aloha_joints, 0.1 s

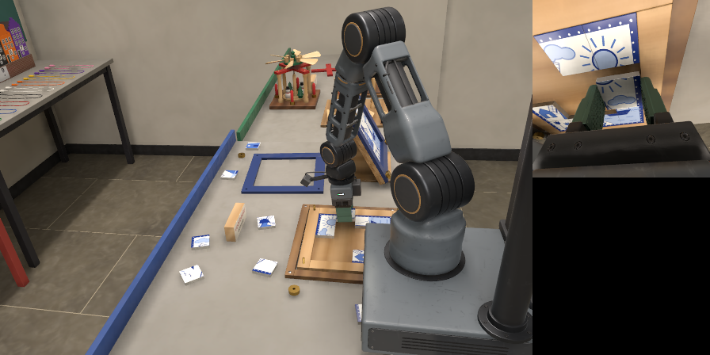R joints 55 32 130 -13 20 137, 236 -272 48, -9 -1 -100, 0 -100 1, 49. Torso joints 577. Base. Camera 174 782 775, 22 -84 -50, -98 -20 -9
[0.953, 0.565, 2.275, -0.220, 0.358, 2.398, 0.52, 0.577, 0.000, 0.000, 0.000]

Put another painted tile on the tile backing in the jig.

[0.948, 0.596, 2.265, -0.248, 0.341, 2.430, 0.45, 0.577, 0.000, 0.000, 0.000]
